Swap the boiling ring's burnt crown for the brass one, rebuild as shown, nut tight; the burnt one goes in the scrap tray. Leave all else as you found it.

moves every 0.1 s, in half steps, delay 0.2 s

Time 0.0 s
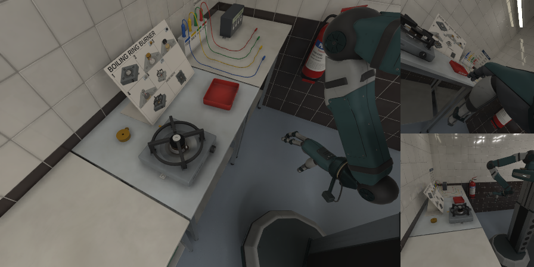C554 R574650333475588540463453580096t515488623i521606624m504606625e572554346

hold
B503500496
B509500485
B518500469
B527499454
B534498442
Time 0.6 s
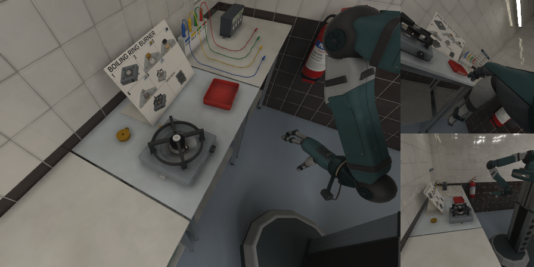C554 R574650335476588541465453581096t515488623i521606624m504606625e572554347

R499500503 B540498434
R501500502 B543497430
B545497426
B544497427
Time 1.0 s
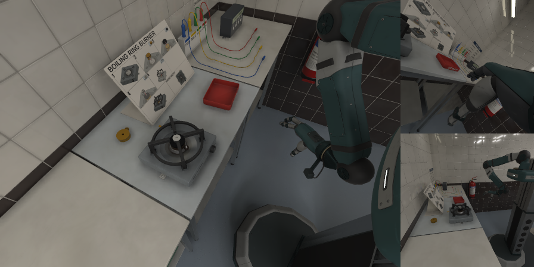C554 R575650351483588545479453586096t515488623i521606624m504606625e575554362

B542497432
B537498439
B530498451
B522499464
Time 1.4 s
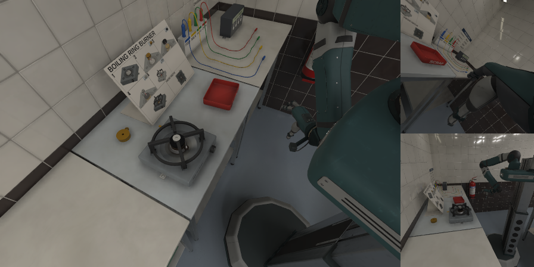C554 R579650371493588547498453588096t515488623i521606624m504606625e582554381

B513499479
B505500491
B500500488
B499500475
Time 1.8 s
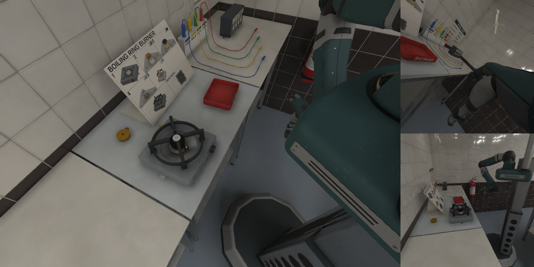C554 R582650379498588547506453588096t515488623i521606624m504606625e587554391

B500500459
B500500446
B500500436
B500500429
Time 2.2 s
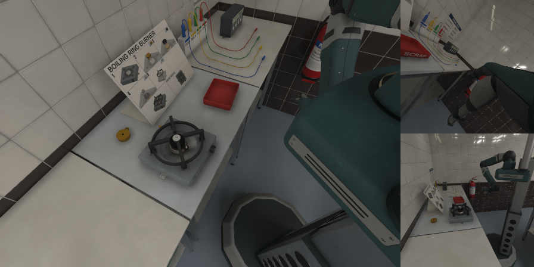C554 R590650379502588547513453587096t515488623i521606624m504606625e593554391

B500500426
R502500501 B500500425
B500500429
B500500436
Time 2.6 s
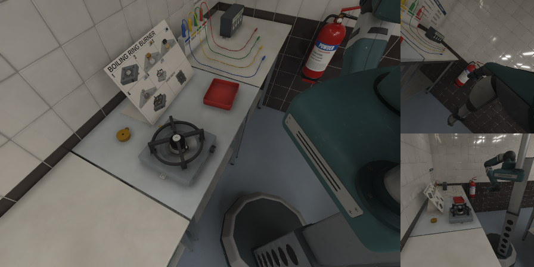C554 R607650378512588546531453582096t515488623i521606624m504606625e612554389

B500500446
B500499458
R498500500 B500499473
B500499488
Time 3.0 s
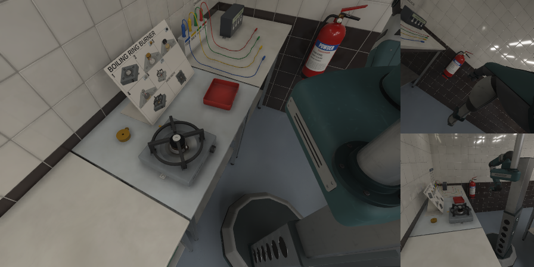C554 R622650374520588543546453575096t515488623i521606624m504606625e630554384

R498500500
hold
hold
hold
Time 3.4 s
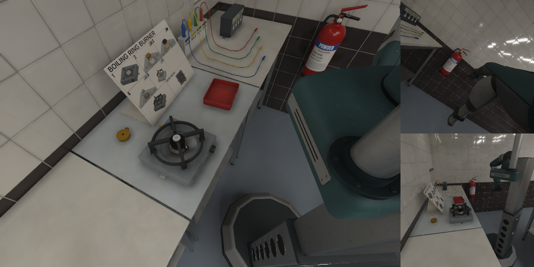C554 R624650373521588543548453574096t515488623i521606624m504606625e634554382

B500500500 E506502
E528508
E560518
E595528
E621536
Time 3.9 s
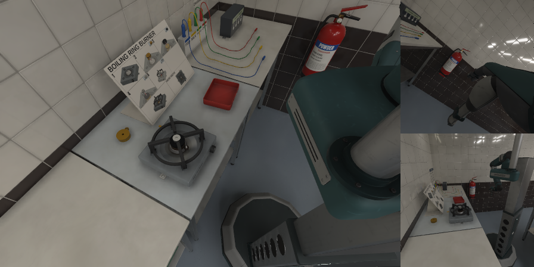C554 R624650373521588543548453574096t515488623i521606624m504606625e634554382

E633540
E630539
E610533
E577523
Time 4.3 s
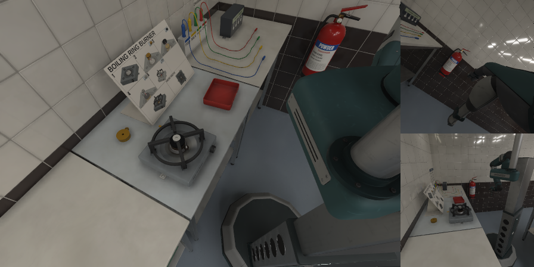C554 R624650373521588543548453574096t515488623i521606624m504606625e634554382

hold
hold
hold
hold
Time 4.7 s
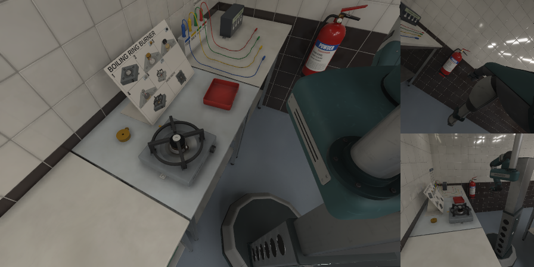C554 R624650373521588543548453574096t515488623i521606624m504606625e634554382

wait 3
Rt505503501i500503499
Rt534524501i501513494m500508499
Rt557554489i503522488m500522494
Rt554581469i505532477m500536485
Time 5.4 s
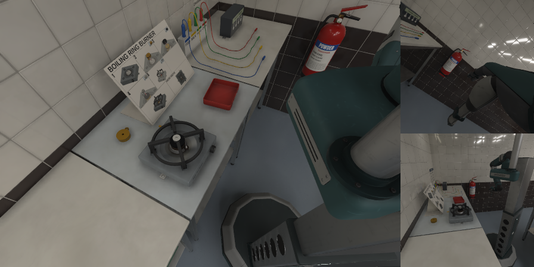C554 R624650373521588543548453574096t516488623i521606624m504606625e634554382

Rt518590453i504526479m500533483
Rt487570460i503516486m500523486
Ri501507493m500511491
Rt491512491i501501499
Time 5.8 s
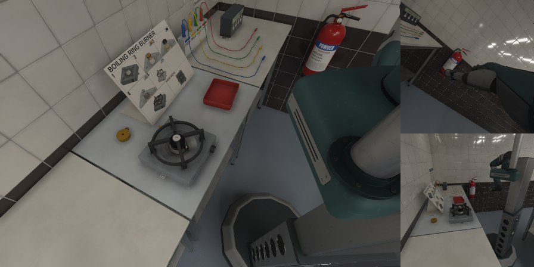C554 R624650373521588543548453574059t579563599i525635607m504640613e634554382

Rt495502500i499484510m501491506
Rt501498502i498459513m501467514
Rt503496504i497449505m501445510
Rt505495503i498460495m500446499
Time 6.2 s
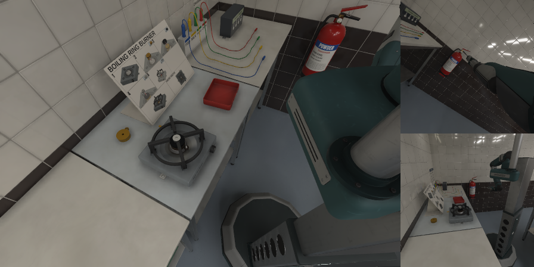C554 R624650373521588543548453574027t561601575i526637604m504649606e634554382

Ri499480493m500467494
Rt502498501i500492495
Rt500499501i500496497m500496497
Rm500498498
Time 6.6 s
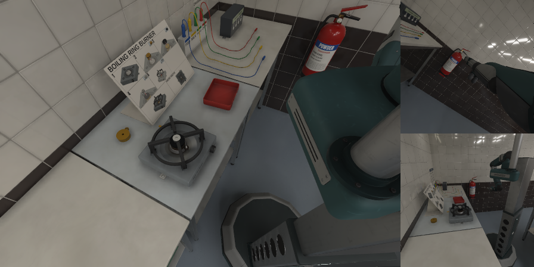C554 R624650373521588543548453574000t564597579i523585608m505588614e634554382

R497498509500496500500
R489492526498490501500
R479484549497484502500
R467478571494476502500
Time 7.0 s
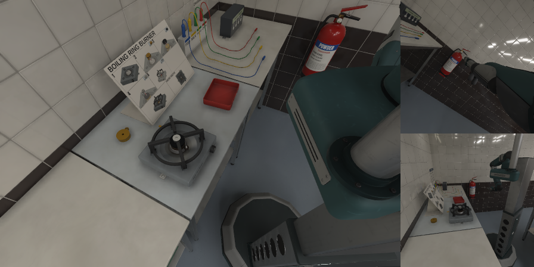C554 R624650374521588543547453574000t564596580i523581605m505584611e634553382

R456472586492472503500
R444466591492470503500
R433462588492470503500
R425458579491470501500
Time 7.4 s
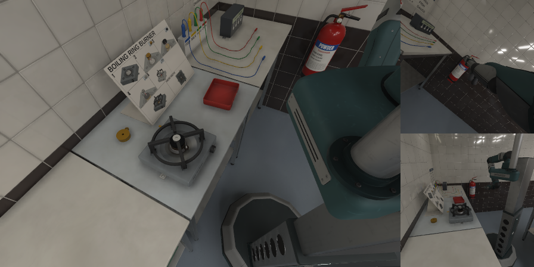C554 R618646388513590542535456583000t564596580i523581605m505584611e623539390

R417456570491470501500
R410454563491470501500
R405452552491470501500
R400450541491470501500
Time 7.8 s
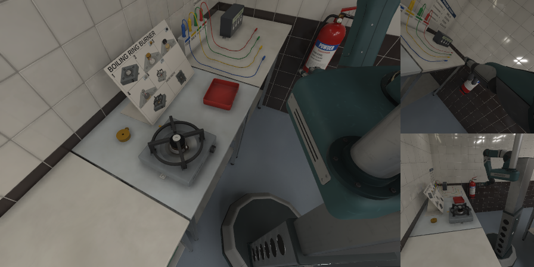C554 R602638404503593538516462591000t564596580i523581605m505584611e605518393

R397448529493470500500
R394448521493470500500
R393448512493472500500
R392448503492472498500
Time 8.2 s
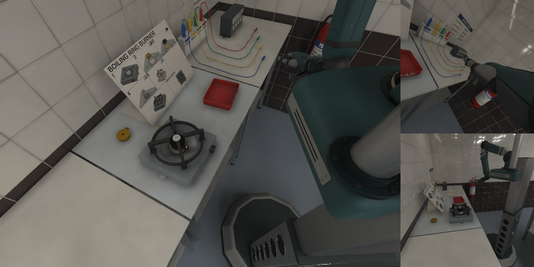C554 R582627413496595532496468595000t564596580i523581605m505584611e587500388

R392448491492472498500
R394448480492472498500
R396450472492472498500
R396450465493472497500
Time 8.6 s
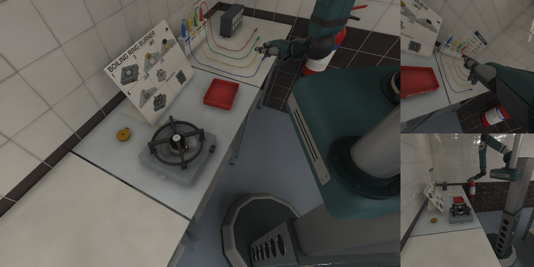C554 R560616414492596525476474593000t564596580i523581605m505584611e574485377

R400450455493472497500
R404452448493472497500
R408454438493472497500
R411454432492470495500
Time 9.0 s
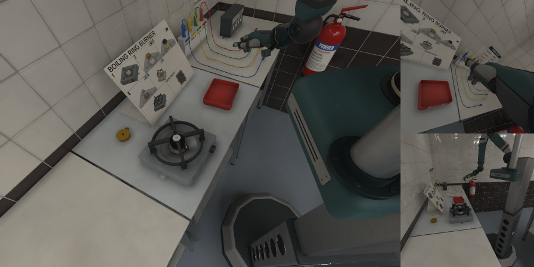C554 R539606406490598518456479588000t564596580i523581605m505584611e566473362

R415456424492470495500
R421458418492472495500
R428462411494470494500
R434466405494470494500
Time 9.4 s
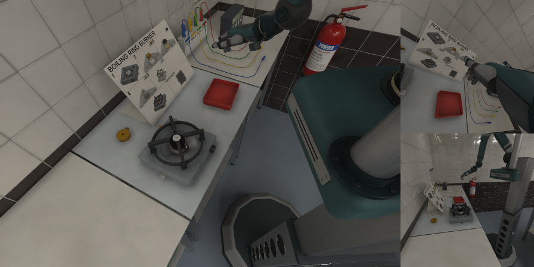C554 R521596392491599511438485577000t564596580i523581605m505584611e563464347

R443470404494472494500
R449474407494472494500
R458480420495476496500
R469486441496484498500
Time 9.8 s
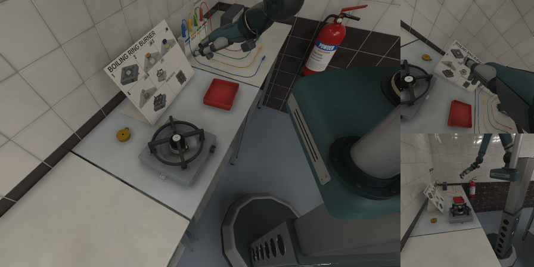C554 R508589373493600506422491562000t564596580i523581605m505584611e564458333

R482492464497490499500
R491496482
hold
hold
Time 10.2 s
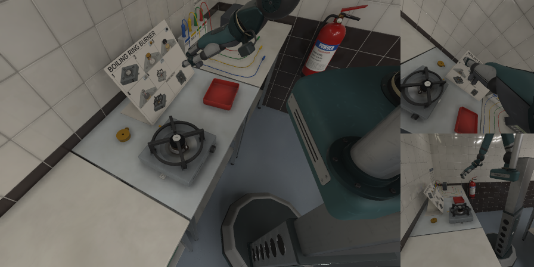C554 R502586361496600503415495552000t564596580i523581605m505584611e565456327

hold
R498504501
R500512500e498512501
R500524500e502526499
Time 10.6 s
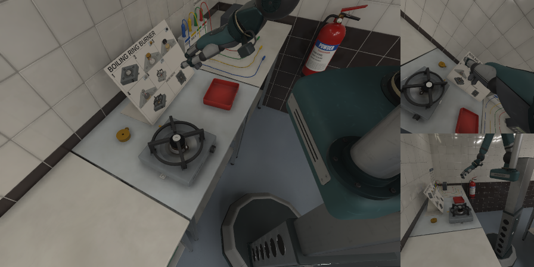C554 R502586360495600503414495552000t564596580i523581605m505584611e565456326

R500536500e503538498
R500546500e497544502
R500554500e490548507
R500552500e492546505
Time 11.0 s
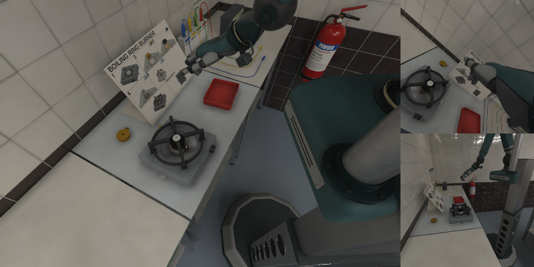C554 R502592360495600503414495552000t564596580i523581605m505584611e565461327

R500546500e497544502
R502542499e500542500
R502538499e503540498
R500538500e503540498
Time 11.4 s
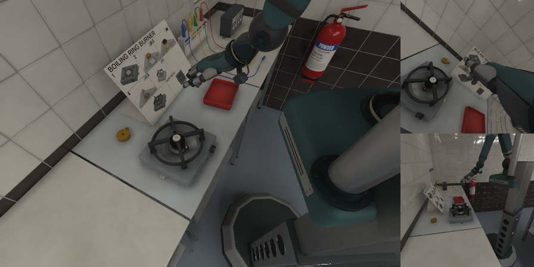C554 R502602360495600503414495552000t564596580i523581605m505584611e563471328

R500540500e502542499
R500542500e500542500
R501542502e502542499
R501544502e500544500
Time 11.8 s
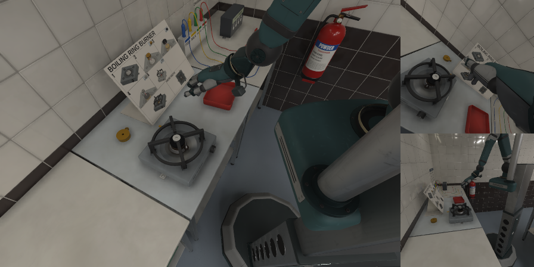C554 R502611360495600503414495551000t564596580i523581605m505584611e563479327

R500544500e500544500
R500542500e500542500
R500538500e503540498
R500530500e512536492
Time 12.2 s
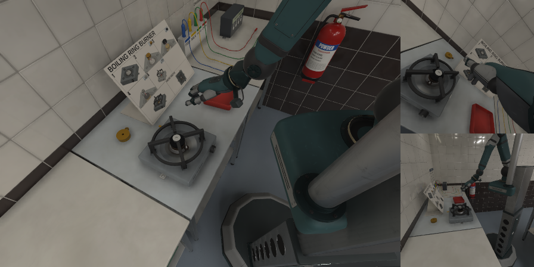C554 R502620360495600503414495552000t564596580i523581605m505584611e563489327

R502516499e512524492
hold
R500500500
hold
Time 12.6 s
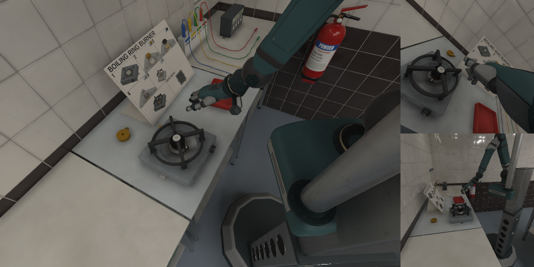C554 R502625360495600503414495552000t564596580i523581605m505584611e565496326

hold
hold
R494502499503498505500
R488506496507496510500
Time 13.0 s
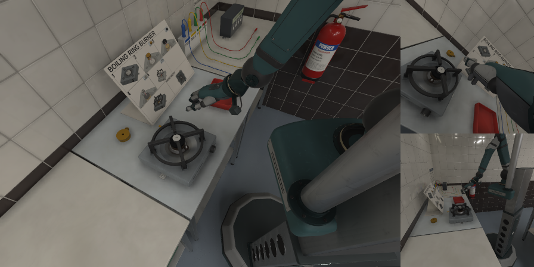C554 R502625360495600503414495552000t564596580i523581605m505584611e565496326

R478510492511496517500
R471512488512494523500
R467514486515494526500
R465516487517492530500
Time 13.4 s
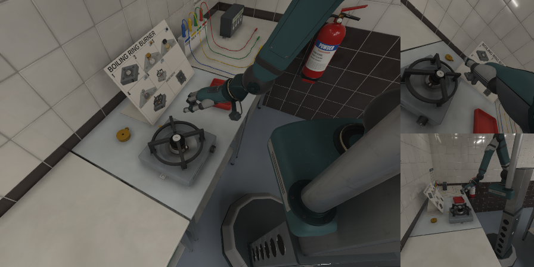C554 R498627359486599508414484549000t564596580i523581605m505584611e562497328

R462516486515492531500
R468514487513494527500
R483508492508496516500
R495504496
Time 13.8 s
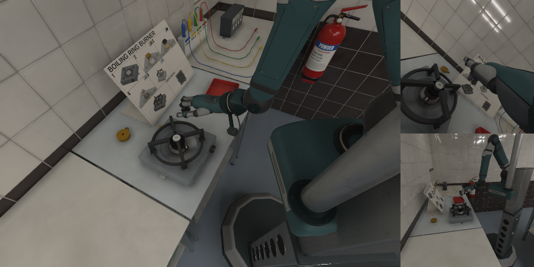C554 R490629357466592517417462541000t564596580i523581605m505584611e550504331

hold
hold
hold
R496504500495502503500
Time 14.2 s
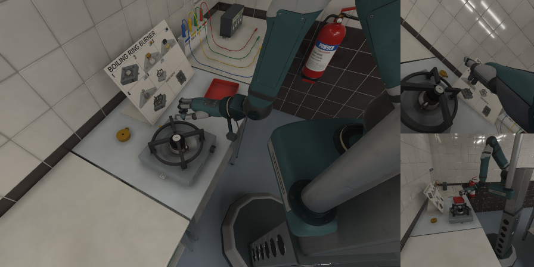C554 R488630356461590519419457539000t564596580i523581605m505584611e545508333

R491510501490506507500
R487516501486508511500
R481520503483510514500
R479524504479512516500
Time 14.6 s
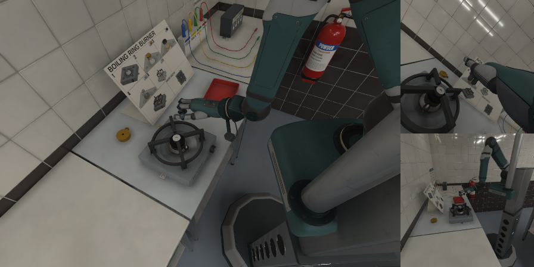C554 R487631356459590516421456544000t564596580i523581605m505584611e544509333

R476524504478514517500
R478526502476514518500
R478526502476512518500
R478524502478512517500
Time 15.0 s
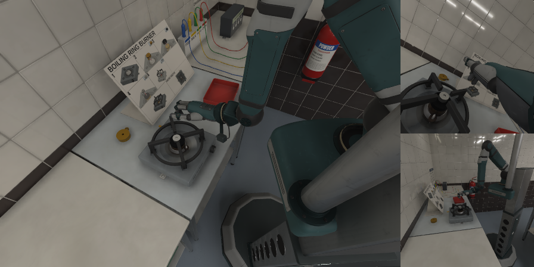C554 R482636356450586506431456557000t564596580i523581605m505584611e537515336

R481522503481510515500
R487516501486508511500
R491510501491504508500
R496506500495502503500
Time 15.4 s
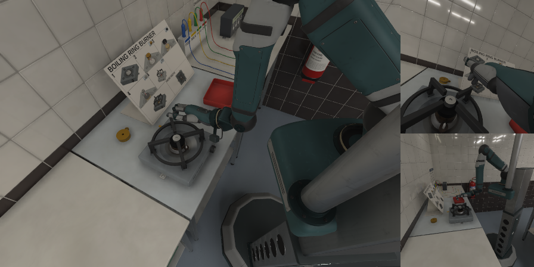C554 R477641356440580497441459569000t564596580i523581605m505584611e531523339

hold
hold
hold
R512516497
R523536495500502500500
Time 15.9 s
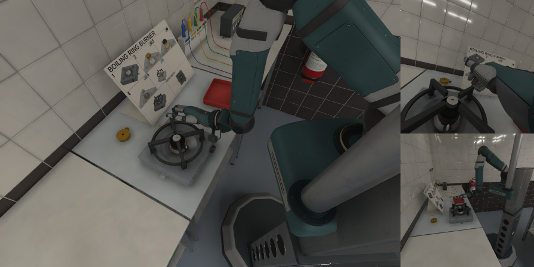C554 R476642356438579495443459571000t564596580i523581605m505584611e529526340

R524556496
R519566497
R512566497
R506556498
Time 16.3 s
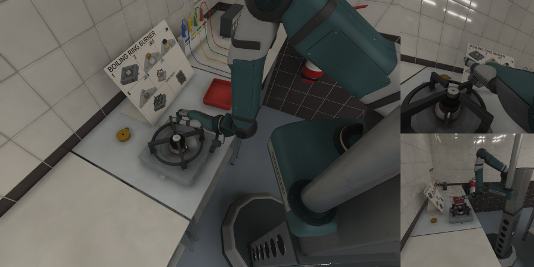C554 R479649356438579496443459572000t564596580i523581605m505584611e526532342

R503540498
R502526496
R501512497
hold
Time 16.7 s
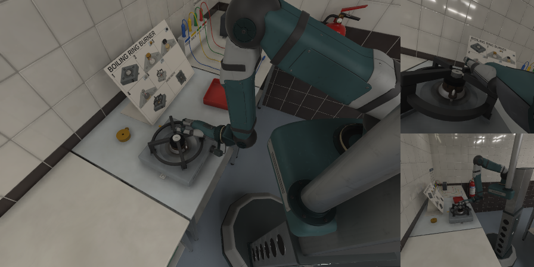C554 R481661355438579496443459572000t564596580i523581605m505584611e521545345

hold
Ri499487493m500485492
hold
Ri499488493m500486492
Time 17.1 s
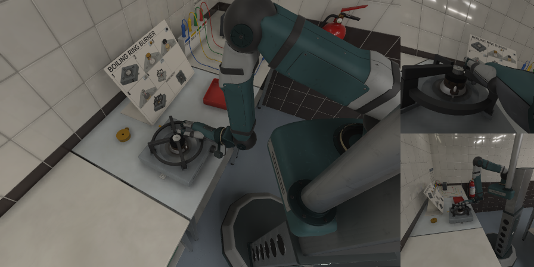C554 R481662355438579496443459572000t564596580i523580605m505584611e520546345

Ri500490491m500488490
Ri500491491m500490490
R500502500i500492490m500491489
Ri500493490m500493489
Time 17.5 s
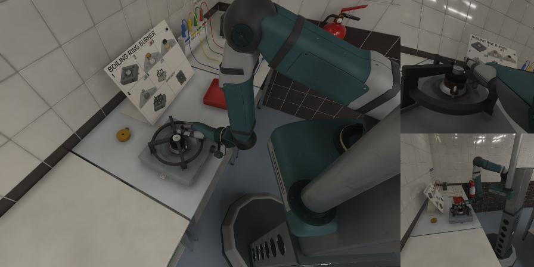C554 R481662355439579496443460572000t564596580i522564594m505565599e520546345

Ri500494490m500493489
Ri500498498m500493488
R500500500501500502500i500502503m500493488
R502498499m500494487
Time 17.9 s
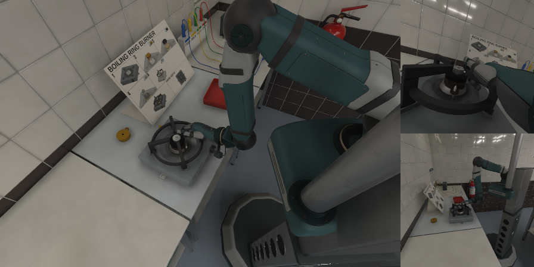C554 R481662355439579496443460572000t564596580i522555583m505555585e520546345

Ri500500499m501500500
Rt499501500m500500499
Rt497501499i500498496m500500498
Ri500497495m500499496
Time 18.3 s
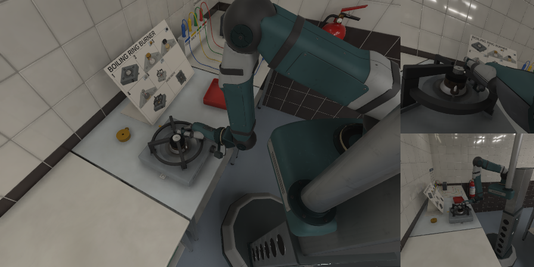C554 R481662355438579496443459571000t564596580i522557585m505550575e520547345

Ri500497494m500500495
Rt495502499i500497493m500500495
Rt495503499i500497494m500500494
Rt495503499i500497494m500500494
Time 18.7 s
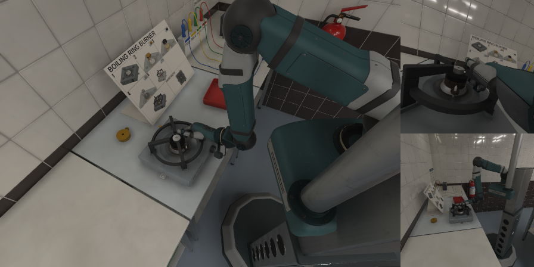C554 R481662355439579496443459571000t561597579i522554582m505550571e520547344

Rt496502499i500498494m500500494
Ri500498494m500501494
Ri500498494m500501494
Ri500498494m500501494
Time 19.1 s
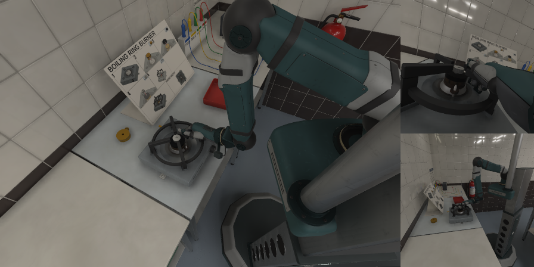C554 R481663355439579496443459571000t555600578i522551578m505548567e520547345

Ri500498494m500501494
Ri500499494m500501494
Ri500499494m500501494
R501494490i500499494m500501494
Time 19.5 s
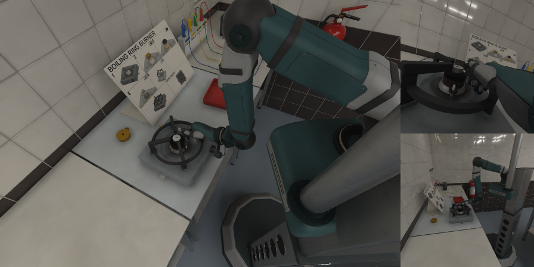C554 R481663356440580497443459571000t554600578i522548575m505547565e520547345

R501488490496500505500i501499494m500501494
R500478488494500506500i501499494m500501494
R501460490i501499494
R503438493496502505500i500500494
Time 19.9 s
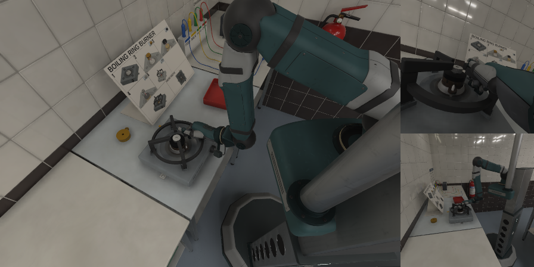C554 R481663356439579497443460572000t554600578i522545571m505547564e520547345

R500418493499500506500i500500494m500502493
R496398486499498506500i500500494
R483410463499490503500i500500494
R464446430499482503500i500500494m501502493
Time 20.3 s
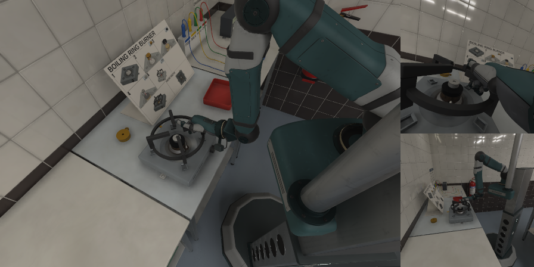C554 R481650355438578495444460572000t554600578i522543568m504546564e524536343

R450480408499476503500i500501494
R442490399499474503500i500501494
R444490398499474503500i500501494
R447490396498474504500i500501494
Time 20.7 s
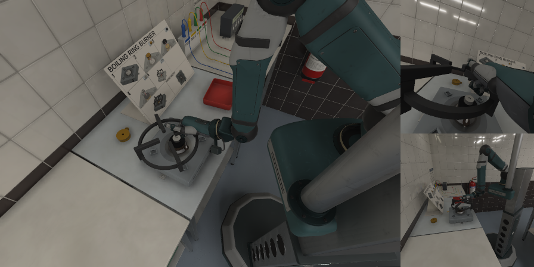C554 R474641341439578488435460564000t554600578i523541563m505545563e528525333

R446492394498476504500i500502495
R444492395498476504500
R445492397498476504500i500503497
R447490396498478504500
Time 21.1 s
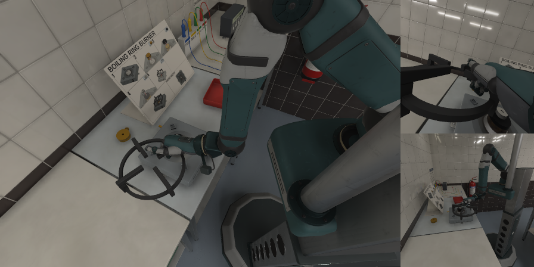C554 R462640320442578477424459551000t554600578i523542559m505545563e524524321

R447492396497478502500i500503497
R447496396497480502500
R452518407497482502500
R463550424498486504500i500503497
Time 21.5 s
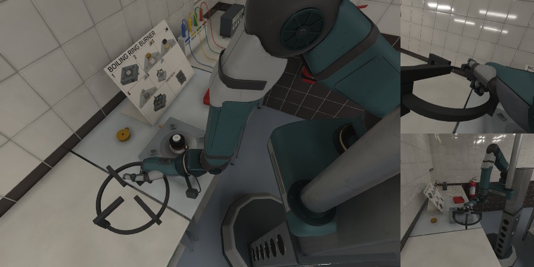C554 R451640299446578468417459539000t554600578i523543558m505545563e523526310

R477574450497492502500
R491582475497496502500
R499572491
R502552496
